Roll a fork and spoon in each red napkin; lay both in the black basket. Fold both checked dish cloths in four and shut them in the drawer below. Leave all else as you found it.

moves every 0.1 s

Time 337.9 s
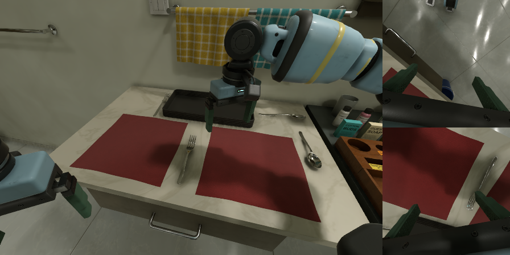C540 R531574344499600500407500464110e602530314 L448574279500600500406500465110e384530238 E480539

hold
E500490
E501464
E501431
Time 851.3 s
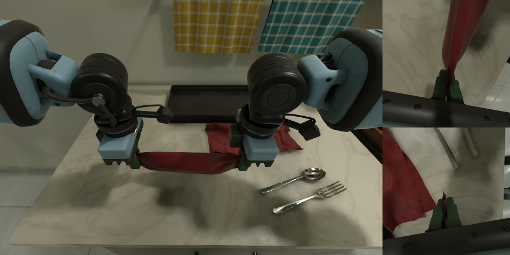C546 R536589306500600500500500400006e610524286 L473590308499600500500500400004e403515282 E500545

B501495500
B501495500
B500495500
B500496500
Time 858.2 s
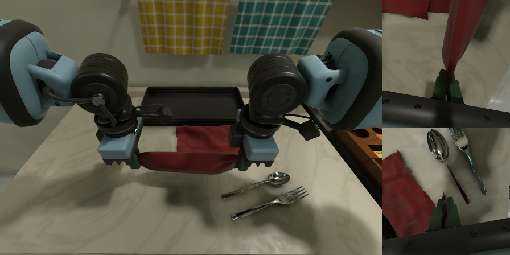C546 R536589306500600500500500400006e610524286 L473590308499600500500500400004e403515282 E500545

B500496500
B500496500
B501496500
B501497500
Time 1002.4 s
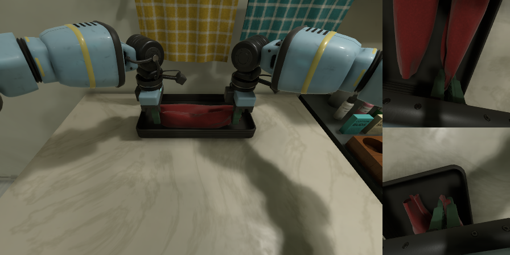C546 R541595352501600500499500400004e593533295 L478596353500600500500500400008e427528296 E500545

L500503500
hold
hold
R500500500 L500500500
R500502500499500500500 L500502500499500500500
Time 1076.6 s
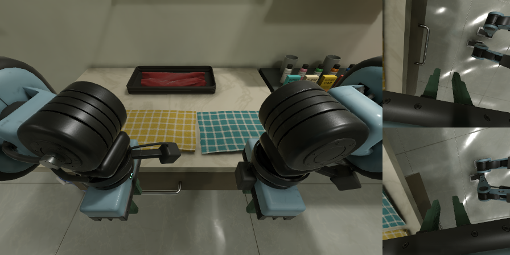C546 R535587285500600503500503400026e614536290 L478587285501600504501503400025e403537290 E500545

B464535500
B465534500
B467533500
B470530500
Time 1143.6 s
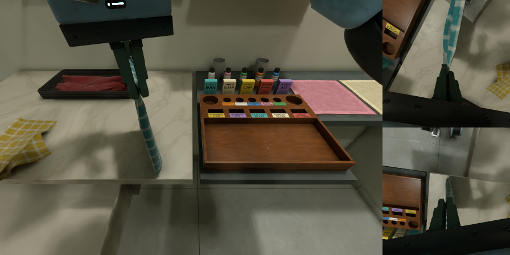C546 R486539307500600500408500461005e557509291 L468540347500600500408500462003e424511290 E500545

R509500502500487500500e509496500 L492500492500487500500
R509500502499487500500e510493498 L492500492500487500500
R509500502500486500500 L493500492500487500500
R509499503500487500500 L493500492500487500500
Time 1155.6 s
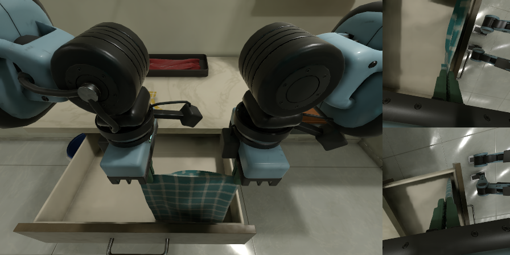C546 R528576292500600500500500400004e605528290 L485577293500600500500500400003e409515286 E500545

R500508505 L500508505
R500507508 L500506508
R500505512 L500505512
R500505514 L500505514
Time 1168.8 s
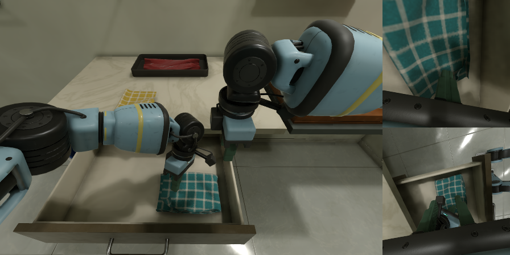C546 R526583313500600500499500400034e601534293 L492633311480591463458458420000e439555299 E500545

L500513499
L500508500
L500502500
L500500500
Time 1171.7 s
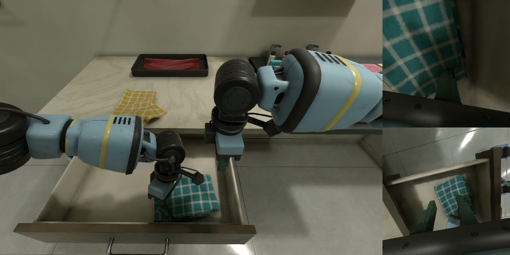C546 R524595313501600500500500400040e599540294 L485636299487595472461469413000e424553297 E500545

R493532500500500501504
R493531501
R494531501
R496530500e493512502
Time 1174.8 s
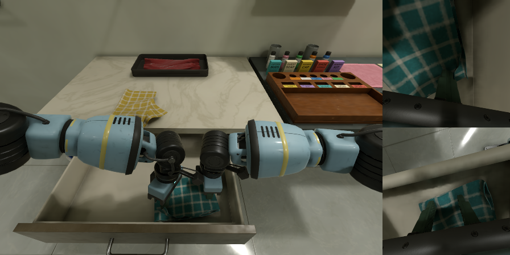C546 R520636313499600500500500400044e593563294 L485636299487595472461470413000e424553297 E500545

L498500497497499501500
L496499493494498503500
L495499492493497503500
R500502500 L496500492494497503500
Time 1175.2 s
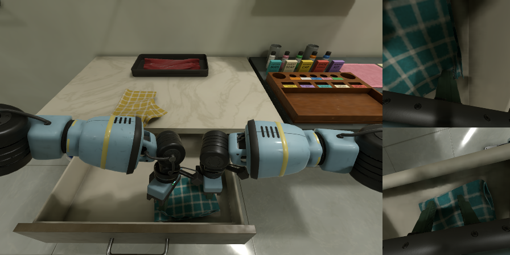C546 R520636313500600500500500400044e593563294 L484635297486593466464463414000e424554297 E500545

L496500493496498502500
L496500493498499501500
L497500493499499500500
L497500493499498500500
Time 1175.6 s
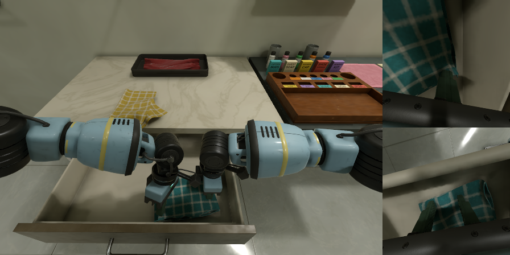C546 R520637313500600500500500400044e593563294 L483635294485591462467459415000e423554296 E500545

L497500493
L497500494499499500500
L498501496
hold
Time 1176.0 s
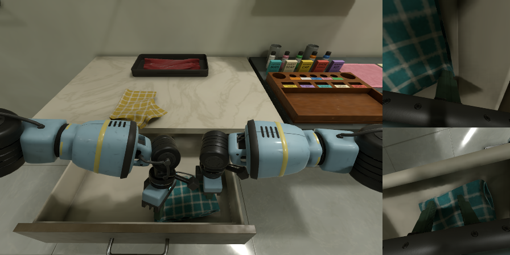C546 R520637313500600500500500400044e593563294 L482635291486591460468458415000e421555296 E500545

L500500500
hold
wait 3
L500502500
L500503500
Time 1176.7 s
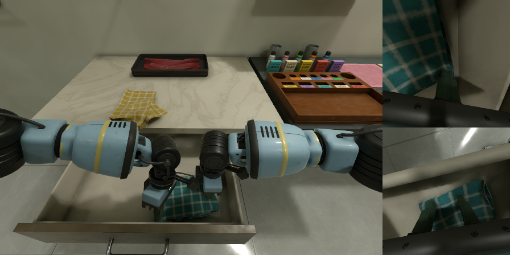C546 R520637313500600500500500400044e593562294 L481636291486591460468458415000e421555296 E500545

L500503500
L500503500
hold
L499503500
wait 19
R500496500 L500497501500499501500
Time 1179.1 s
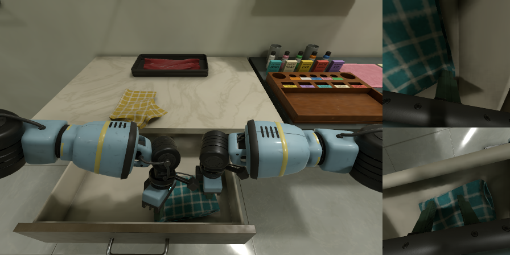C546 R520636313500600500500500400044e593563294 L481636291486591460468458415000e421555296 E500545

R500490500 L500491502
R500486500499500499500 L501488502
R500484500 L501485503501499500508
R501477501 L498478509504497499500
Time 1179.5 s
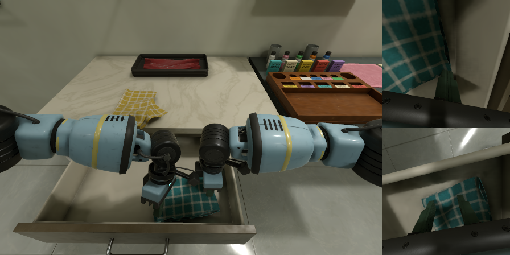C546 R520630313501600499500499400044e593560295 L482630293486591461470459414005e420552296 E500545

R502470502 L496470515508494498513
R501466502 L495466517509493498500
R501466501500500500500e504480501 L495466518510492497507
R502466501e503479501 L494467519510492497500
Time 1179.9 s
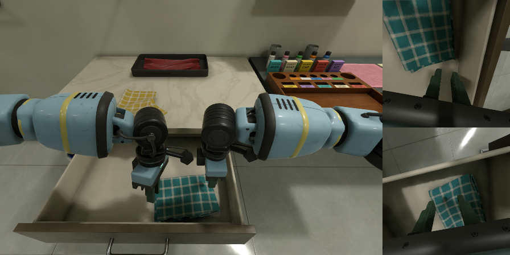C546 R520615314500600500500500400044e595553295 L479615301493596474479473406020e413543294 E500545

R502466502500500500497e504482500 L494466519509493498505
R502465503e503482500 L494464518509493499500
R503463504500500500495e501480500 L494463519509492499506
R504462504e502480499 L493463519509492499500
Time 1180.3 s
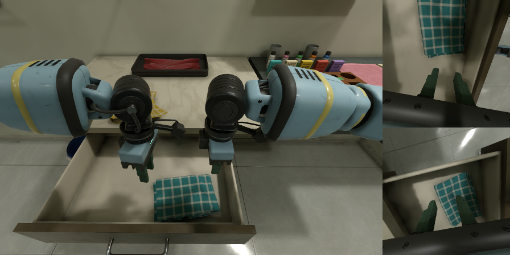C546 R521599315500600500500500400038e596544295 L477599309498599487490487401031e407533290 E500545

R504462504e501481499 L493462519509493499505
R504463504e501481498 L493462518509493499500e492477490
R504465503e501481498 L493465517508493500500
R502478502 L496478511505496500500
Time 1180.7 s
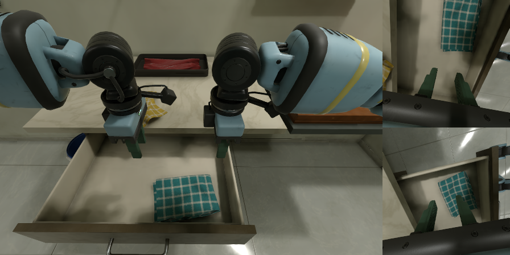C546 R523583317500600500500500400038e597535294 L474583317499600499500499400036e404523286 E500545

R500493501499500500497
R500500501 L499500501
hold
hold
hold
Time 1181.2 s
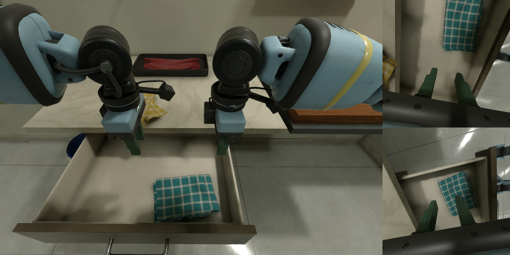C546 R523583317500600499500499400035e597534294 L473583317499600500500500400036e403522286 E500545

B501501500
B503504500
B505508500
B508512500
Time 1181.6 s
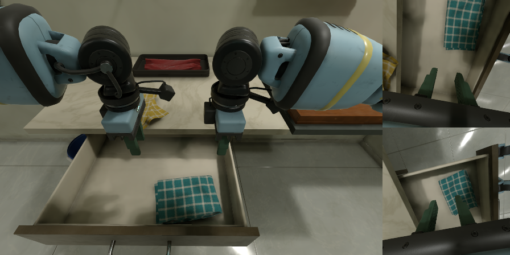C546 R523583317500600499500499400035e597534294 L473583317499600500500500400036e404522285 E500545

B511516500
B513520500
B516524500
B518527500
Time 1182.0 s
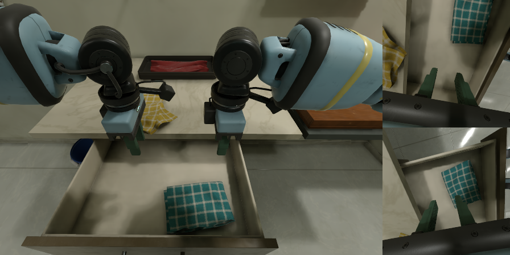C546 R523583317500600499500499400035e598535293 L473583317499600500500500400036e405522285 E500545

B520530500
B521533499
B522535499
B523536500
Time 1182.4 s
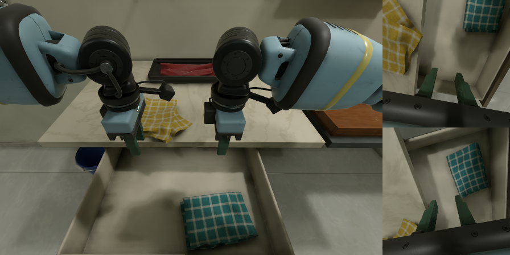C546 R523583317500600499500499400035e599534293 L473583317499600500500500400036e405522285 E500545

B524537500
B524537500
B525537500
B525537500
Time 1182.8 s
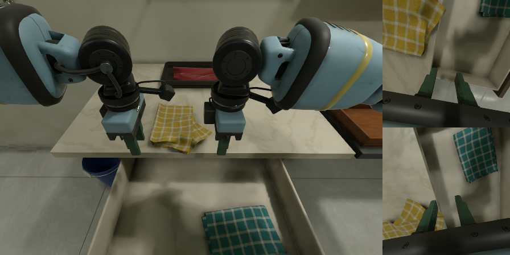C546 R523583317500600499500499400035e599535293 L473583317499600500500500400036e405522284 E500545

B524537500
B522535500
B521533500
B520531499
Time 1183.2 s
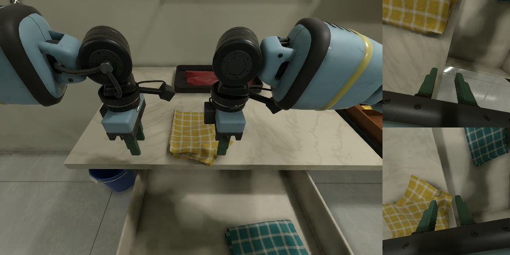C546 R523583317500600499500499400035e599534293 L473583317500600500500500400036e405522285 E500545

B519528499
B517525500
B514522500
B511518500
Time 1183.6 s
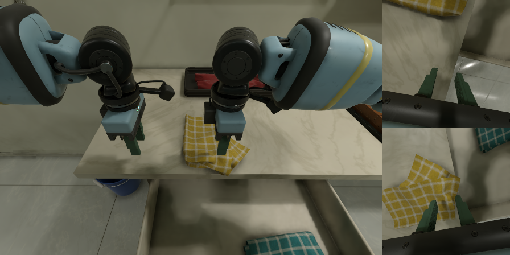C546 R523583317500600499500499400035e598534293 L473583317500600500500500400036e404522285 E500545

B509515500
B507511500
B504506500
hold
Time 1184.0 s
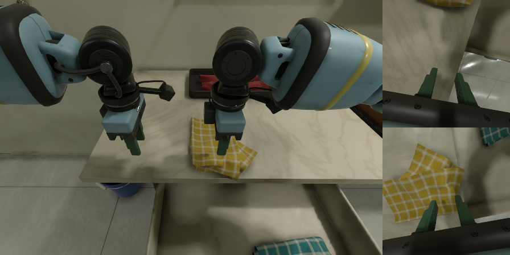C546 R523583317500600499500499400035e597534294 L473583317500600499500499400036e404522285 E500545

hold
hold
hold
hold
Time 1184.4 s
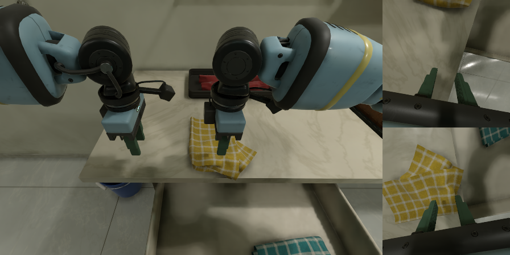C546 R523583317500600499500499400035e597534294 L473583317499600500500500400036e403522286 E500545

B501497500
B503489500
B505481500
B506476500
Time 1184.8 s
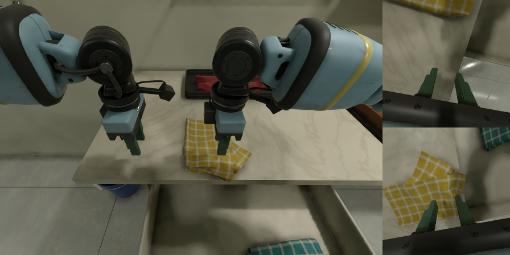C546 R523583317500600499500499400035e596534294 L473583317500600500500500400036e402522285 E500545

B506474500
B506477500
B504483500
hold
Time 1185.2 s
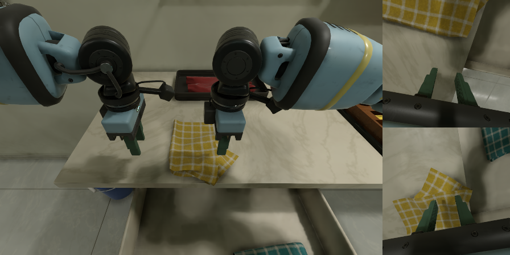C546 R523583317500600499500499400035e596534294 L473583317499600500500500400036e402522285 E500545

hold
hold
hold
hold
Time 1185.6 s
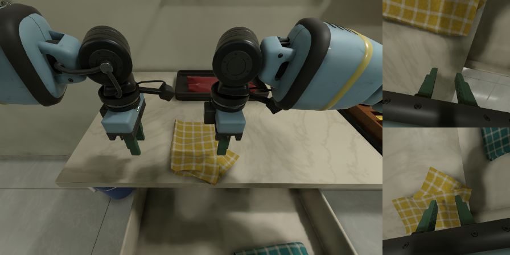C546 R523583317500600499500499400035e597534294 L473583317499600500500500400036e403522286 E500545

hold
hold
R499501510 L504501511500500497500
R499501521499500500500 L509502522499500494500
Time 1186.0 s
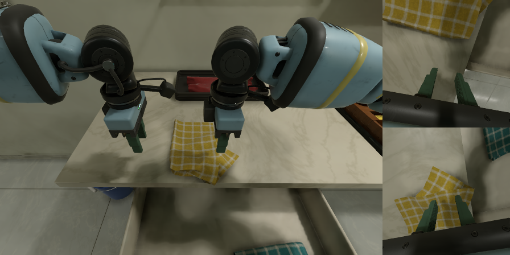C546 R523583320500600499500499400035e596535295 L475583320502600499500499400036e404523286 E500545

R499502526 L511502525499500493500
R498502526499500500500 L511501525499500493500
R498502525 L511501525499500493500
R498502524499500500500 L511502525499500493500
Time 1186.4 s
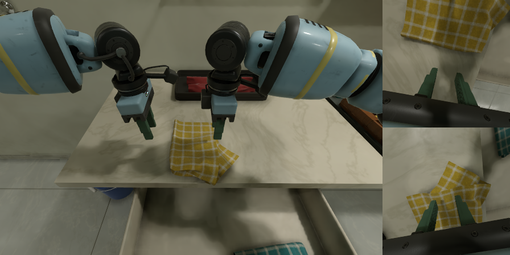C546 R522584331500600497499497400035e591536296 L479584331513599497500497400036e407527289 E500545

R498502525 L511502526499500492500
R498502525 L510502525499499492500
R498505522500500500500e486500503 L511504522500499493500
R497509519e486502503 L512506519500500494500
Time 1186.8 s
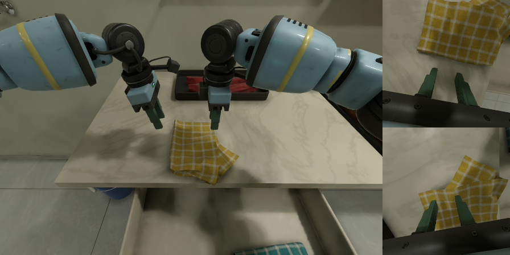C546 R522586341500600496500496400035e585537298 L484585341523597496500496400036e412532292 E500545

R497510518500499500500e486505503 L512507517500500495500e513506505
R497511518e486505502 L511508518500500494500
R497510517500500500500 L511507518500500494500
R497511517 L511508517500499494500
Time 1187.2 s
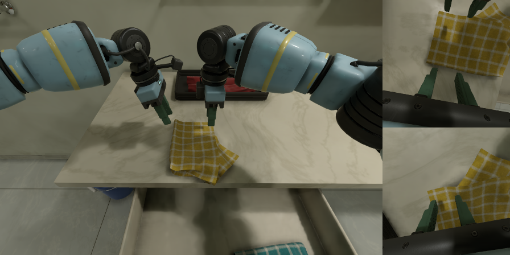C546 R520590349500600495500495400035e578539299 L489589349532595495500495400036e418535295 E500545

R497511517499500500500 L512508518500499494500
R497510516 L511507516500500495500
R499506510 L507504510500500497500
R500502503
